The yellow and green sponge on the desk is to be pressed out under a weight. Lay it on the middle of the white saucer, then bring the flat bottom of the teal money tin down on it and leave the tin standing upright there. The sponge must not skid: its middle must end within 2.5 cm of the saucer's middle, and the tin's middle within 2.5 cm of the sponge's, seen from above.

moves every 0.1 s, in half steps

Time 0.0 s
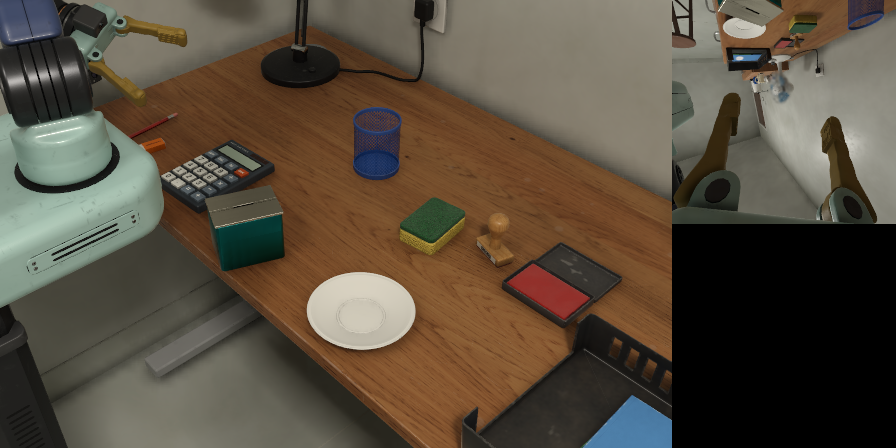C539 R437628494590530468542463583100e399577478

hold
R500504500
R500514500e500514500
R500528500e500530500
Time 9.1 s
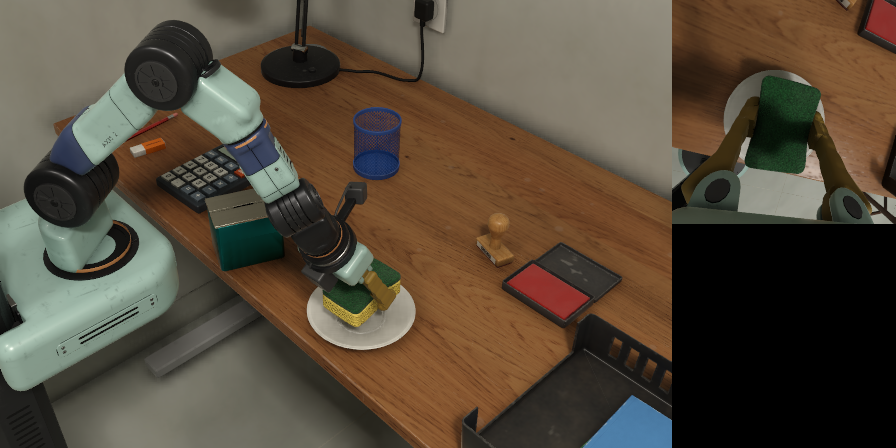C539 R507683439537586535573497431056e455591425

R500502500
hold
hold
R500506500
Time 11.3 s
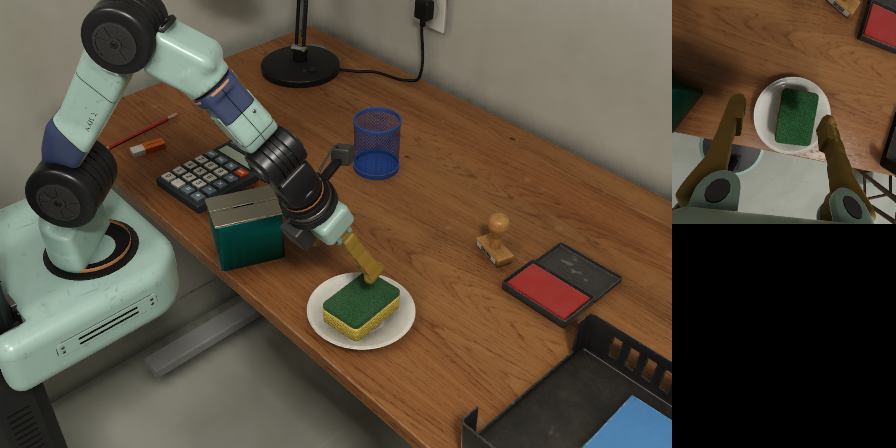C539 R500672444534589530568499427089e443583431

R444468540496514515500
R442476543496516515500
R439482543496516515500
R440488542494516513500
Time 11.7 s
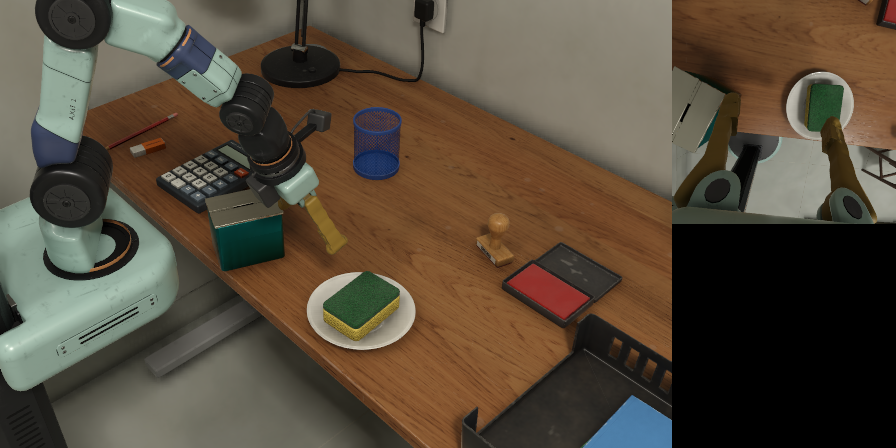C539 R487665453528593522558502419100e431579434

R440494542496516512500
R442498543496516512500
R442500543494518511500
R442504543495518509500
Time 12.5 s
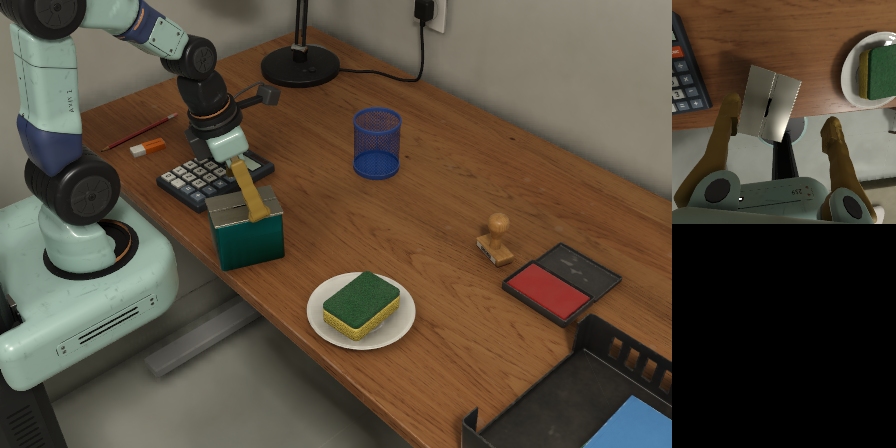C539 R464666470523597509536500407100e423578436

R472506519500508503500
R485504509
hold
hold
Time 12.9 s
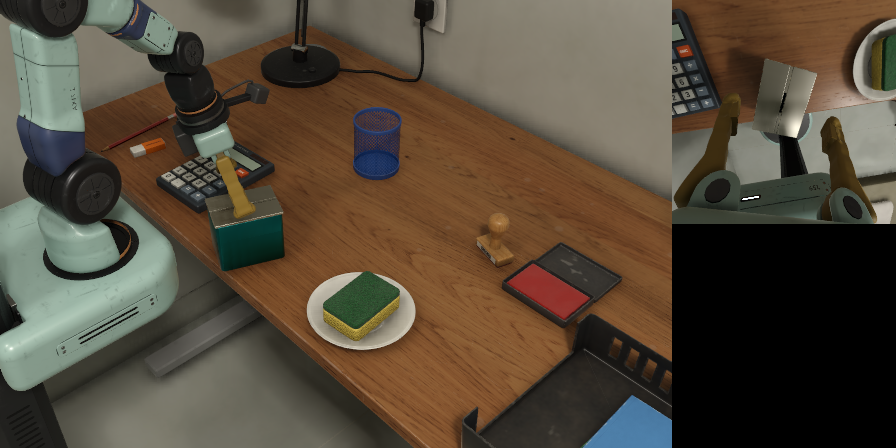C539 R461667473522597508533500405100e423578437

R500500500500500500500
hold
hold
hold
R500512500
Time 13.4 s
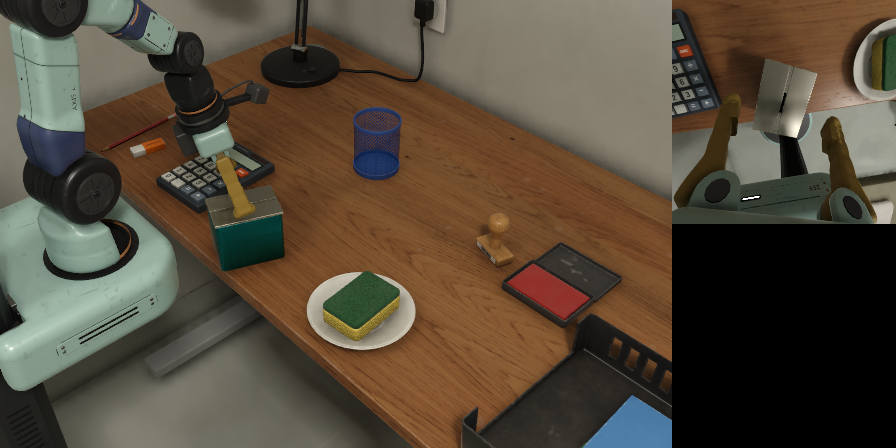C539 R461667473522597508533500405100e423578437

R502526501
R505546504
R509560505
R512562504
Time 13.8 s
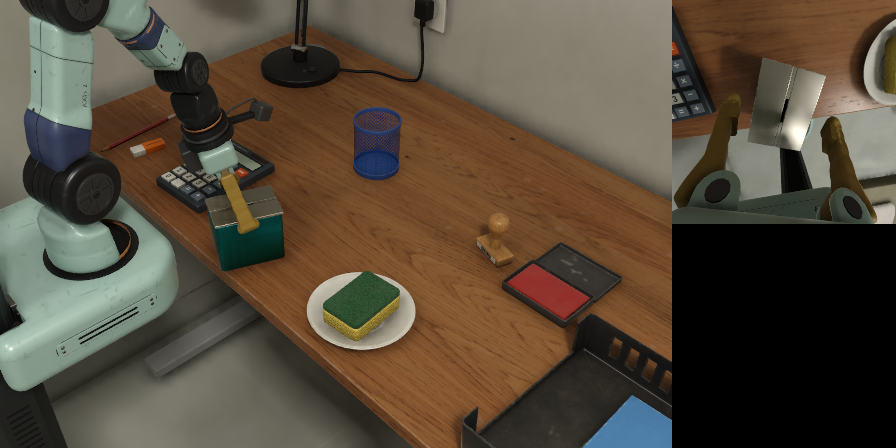C539 R462676473522597507533500405100e428579443

R512556504500500500460
R507540503
R503524503
R502510501
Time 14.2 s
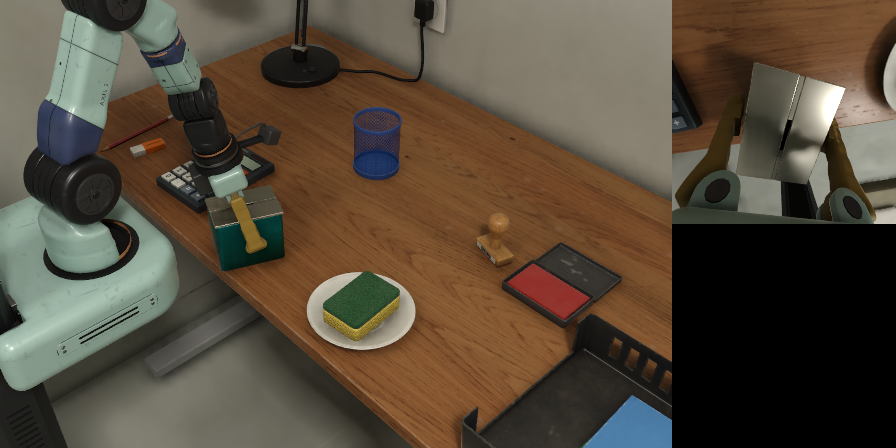C539 R463685474522597507533500405081e435583451

R501504498
hold
hold
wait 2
R504488498
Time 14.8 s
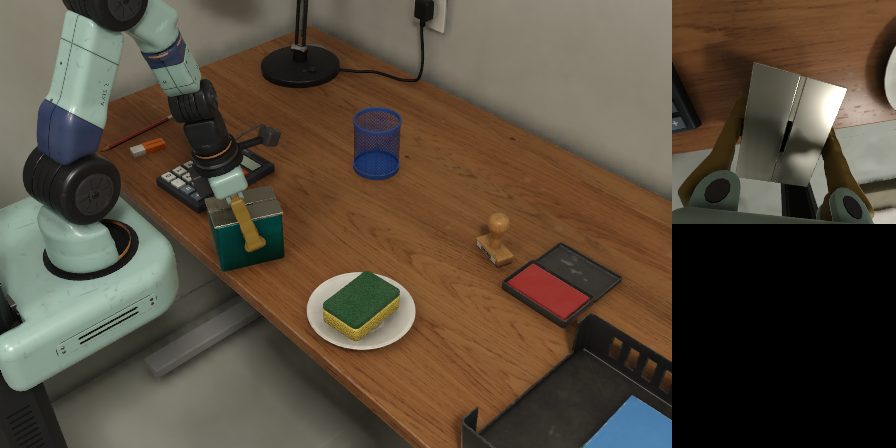C539 R463685474522597507533500405076e435583451

R507470495501498498500
R516452487500496500500
R523442478500492500500
R535444469500488500500
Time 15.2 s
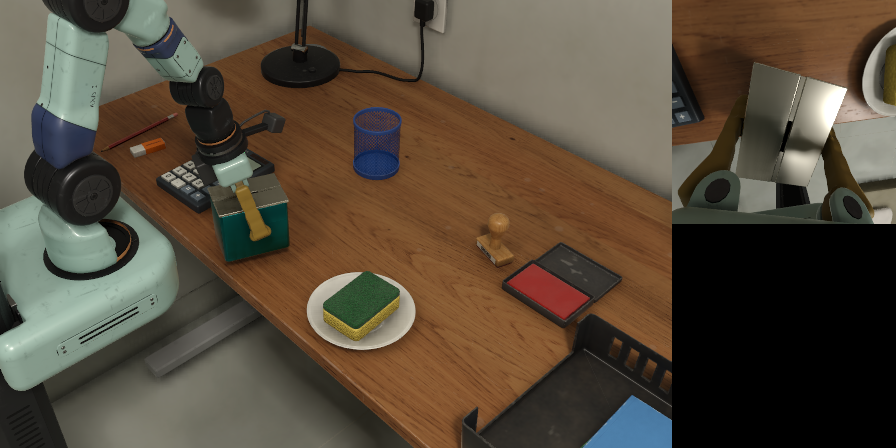C539 R466676472522597509536500407076e430580444

R547452461500486500500
R558462454500484500500
R564470446498482499500
R570478439497480497500
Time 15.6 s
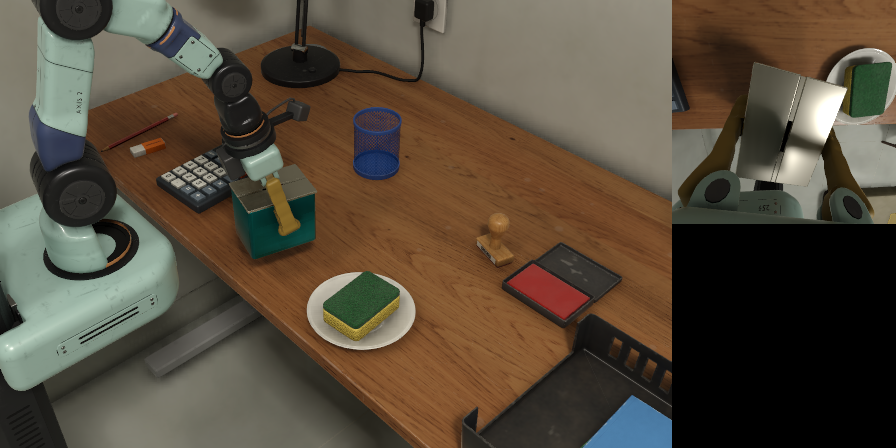C539 R477668462520597512546501411076e430579438

R577486434497476497500
R582492430498474499500
R584498429498474499500
R578506432497474497500
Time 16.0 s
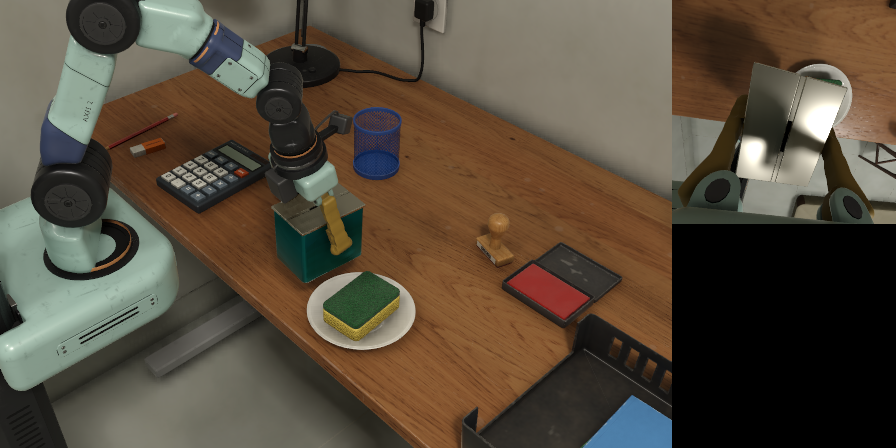C539 R494666448517597515562502421076e441582435

R570510439497476497500
R553512453498480499500
R535510469498486499500
R517504485
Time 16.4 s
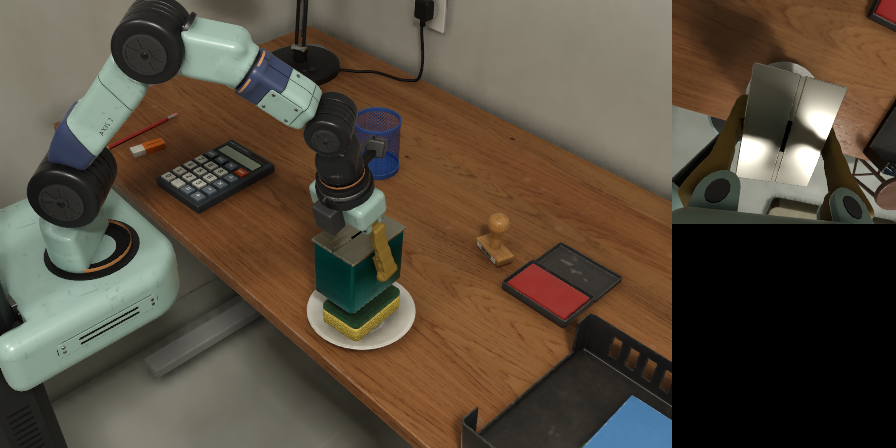C539 R505669439515597518572501431076e451588431

R504500495
hold
hold
hold
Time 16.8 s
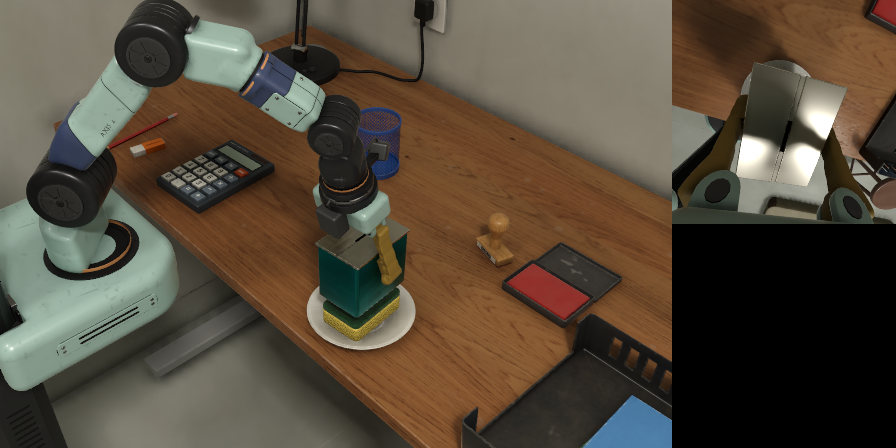C539 R506669438516597517573500432076e452588431

R500504500
R500512500
R499520502
R499526502501500498524
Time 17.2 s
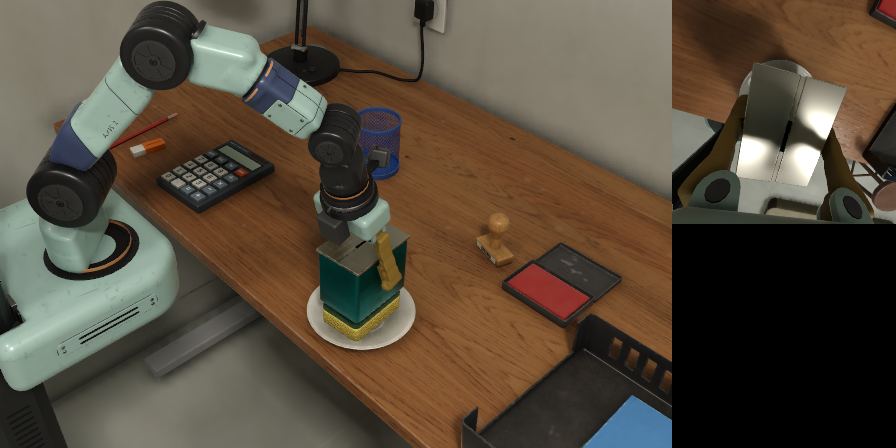C539 R506673438516597517573500432076e453589431

R497522500
R498514499500500500500
hold
hold
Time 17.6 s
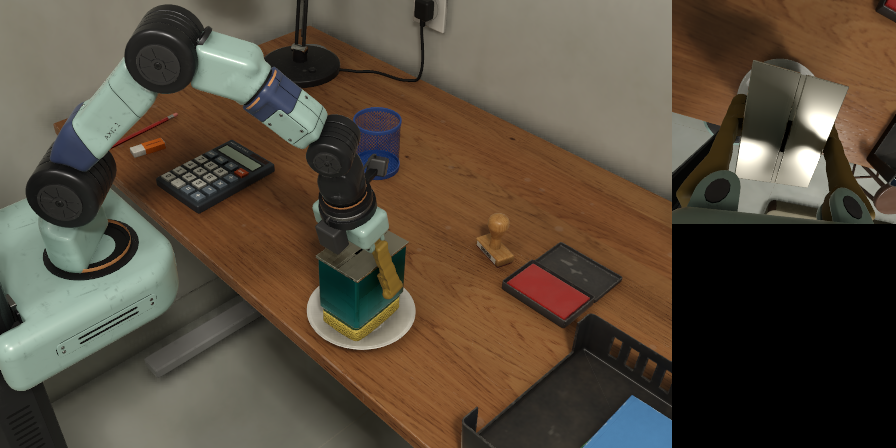C539 R506675438516597517573500432095e454590430

hold
hold
hold
hold
R495480496
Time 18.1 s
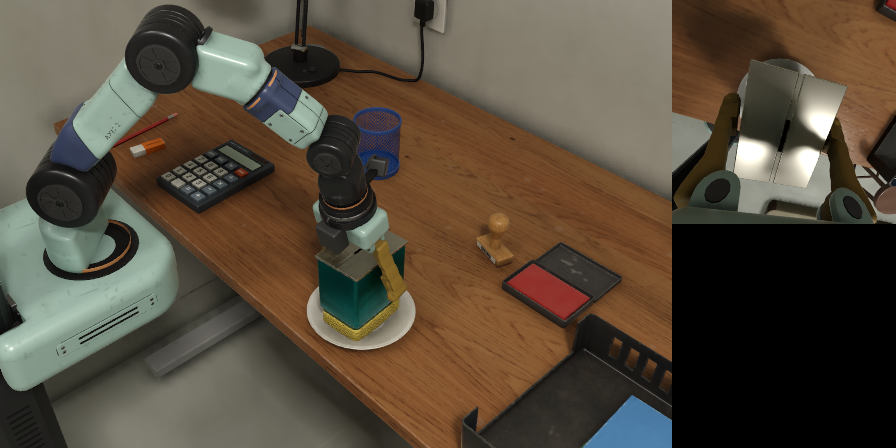C539 R506675438516597517573500432100e454590430

R492456491
R487430484
R482414480
R479410478
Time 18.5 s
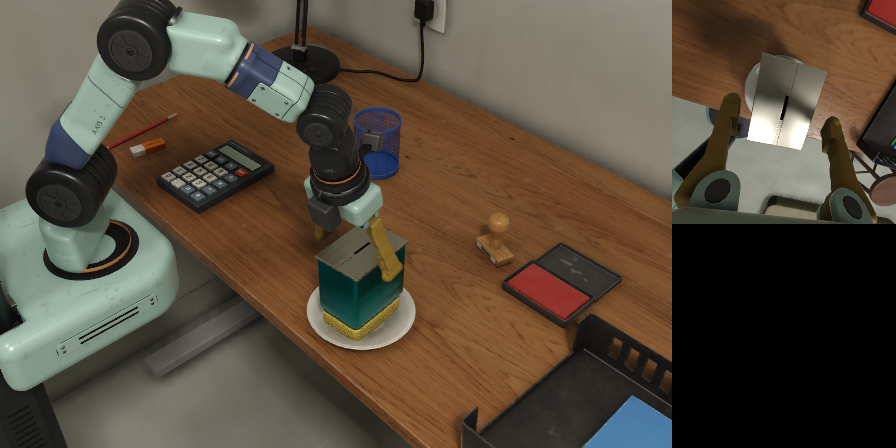C539 R503662435516597517573500432100e447585430

R481420479
R487440484
R493462489
R497482495
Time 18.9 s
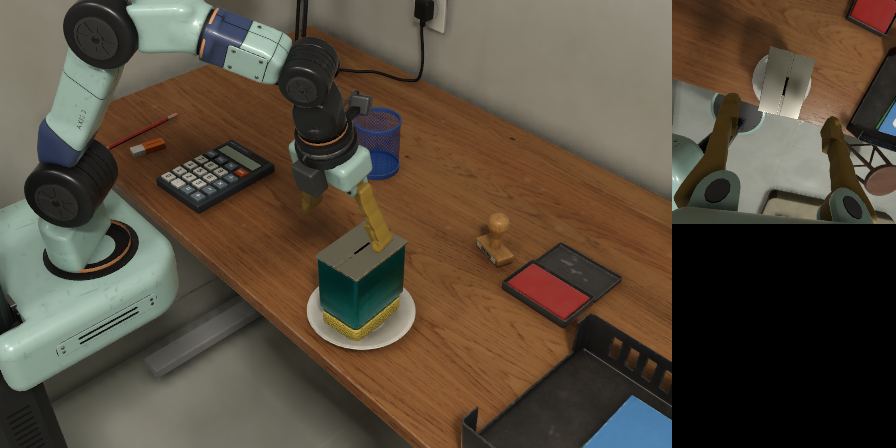C539 R500649432516597517573500432100e441582429

R498494499
hold
hold
hold
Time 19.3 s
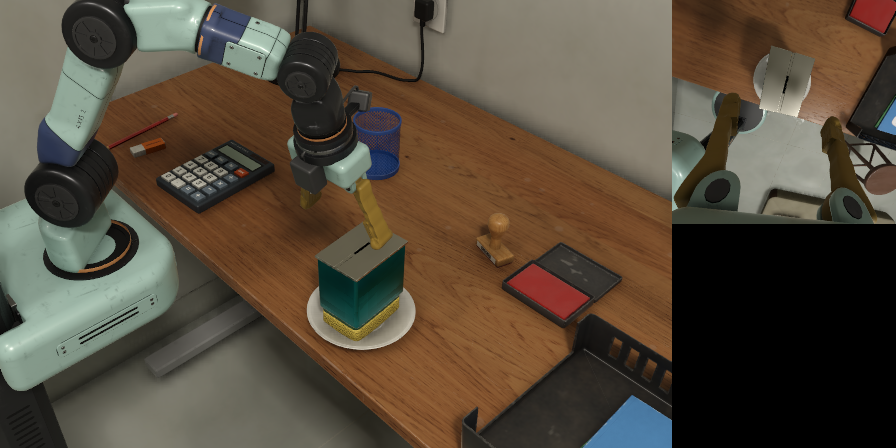C539 R500648431516597517573500432100e441582429

hold
hold
hold
hold
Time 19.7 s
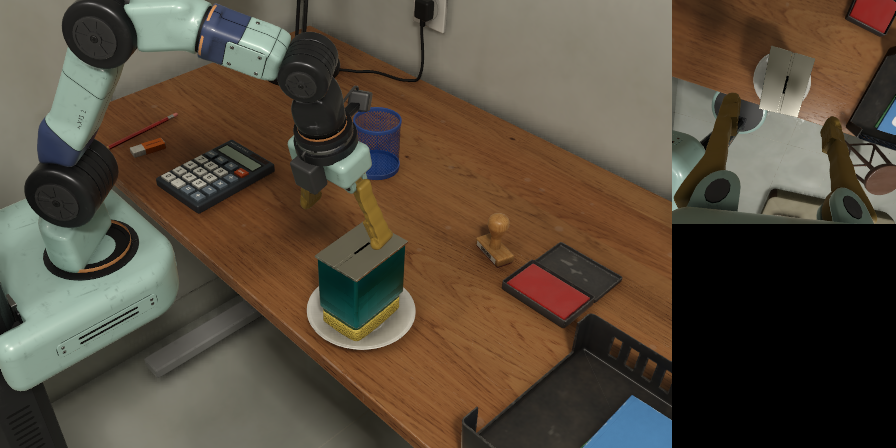C539 R500648431516597517573500432100e441582429

hold
hold
hold
hold
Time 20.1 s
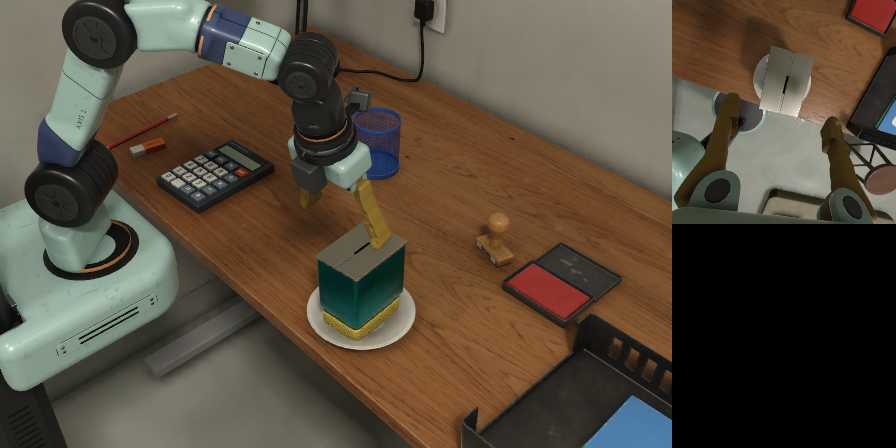C539 R500648431516597517573500432100e441582429

done
